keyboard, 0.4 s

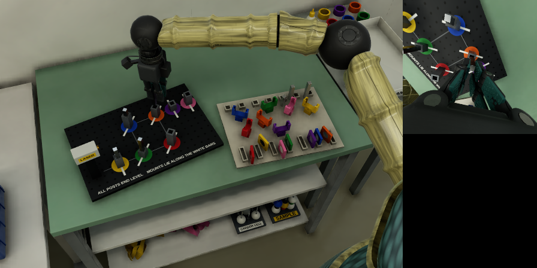R -145 918 809, 0 100 0, 31 0 95, 11. Camera 1849, -1 81 58, 100 1 0

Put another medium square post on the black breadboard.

> a3 f4 s1 x3
